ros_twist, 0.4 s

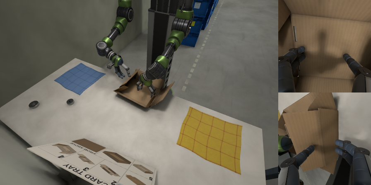R 437 2 91, 0 54 -84, 1 -84 -54, 53, tips 0 -35 146, 12 35 146, -12 35 146. L 440 169 18, 0 0 -100, 2 -100 0, 100, tips 0 58 146, 12 -59 146, -12 -58 146. Base. Camera 947 469 693, -54 -37 -76, -55 83 -2

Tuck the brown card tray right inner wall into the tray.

right_twist: {linear: {x: 0.001, y: -0.023, z: 0.002}, angular: {x: 0.00, y: 0.00, z: 0.00}}
right_gripper: {position: 0.053}
right_thumb: {thumb_x: 0.000, thumb_y: 0.000, thumb_z: 0.000}
right_index: {index_x: 0.000, index_y: 0.000, index_z: 0.000}
right_middle: {middle_x: 0.000, middle_y: 0.000, middle_z: 0.000}
left_twist: {linear: {x: 0.020, y: -0.003, z: 0.040}, angular: {x: -0.14, y: -0.02, z: 0.21}}
left_gripper: {position: 0.102}
left_thumb: {thumb_x: 0.000, thumb_y: 0.004, thumb_z: -0.003}
left_index: {index_x: 0.000, index_y: -0.004, index_z: 0.000}
left_middle: {middle_x: 0.000, middle_y: -0.003, middle_z: -0.001}
cmd_vel: {linear: {x: 0.000, y: 0.000}, angular: {z: 0.000}}
